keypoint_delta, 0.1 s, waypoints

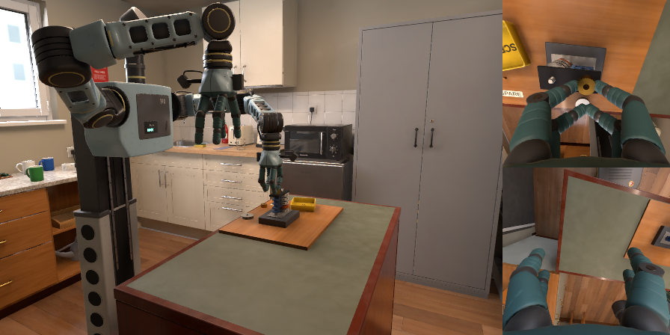R -67 54 701, 0 100 0, 27 0 96, 112, tips 19 -66 131, 19 66 131, -19 66 131, -19 -66 131. L 63 266 1075, 0 100 0, -40 0 -92, 16, tips 19 16 130, 19 -16 131, -19 -5 126, -19 5 126. Base. Camera 1253, 0 18 98, 100 1 0

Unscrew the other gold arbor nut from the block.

R500500500500500500500500500 L502499481528499517474499487t500474487i500536479m500523485r500477485 B500501500
